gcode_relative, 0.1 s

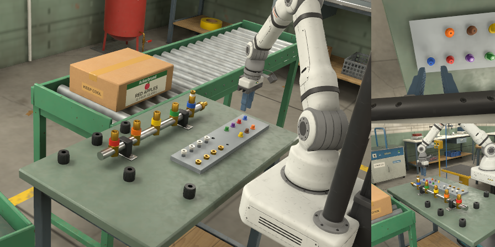R 492 -340 73, 0 1 -100, -5 100 1, 28. Base. Camera -378 1245 866, 52 -73 -45, -77 -63 12

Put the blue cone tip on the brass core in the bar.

G91 G1 X-0.9 Y-1.4 Z-4.1
